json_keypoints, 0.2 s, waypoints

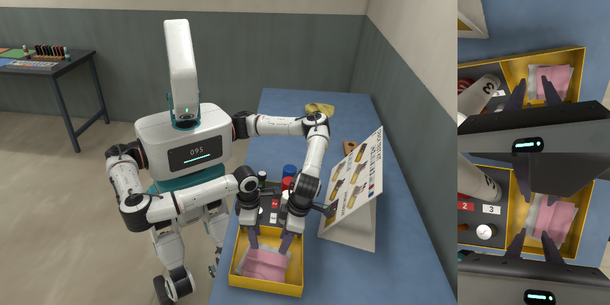R 432 71 77, 5 13 -99, 76 -64 -4, 43. L 491 141 78, -13 -9 -99, 76 -64 -4, 42. Base. Camera 991 -317 888, -73 38 -57, 47 88 -1
{"right": {"points": [425.2, 55.3, 195.3, 407.9, 91.1, 77.8, 455.7, 50.9, 75.2]}, "left": {"points": [506.7, 151.9, 196.0, 514.5, 120.4, 76.3, 466.9, 160.6, 78.9]}, "base": [0.0, 0.0, 0.000]}

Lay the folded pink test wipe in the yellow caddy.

{"right": {"points": [432.7, 49.0, 215.1, 418.2, 82.8, 96.7, 466.1, 42.6, 95.8]}, "left": {"points": [514.2, 146.8, 215.5, 524.8, 113.3, 96.6, 477.1, 153.4, 97.3]}, "base": [-0.2, 0.0, 0.000]}
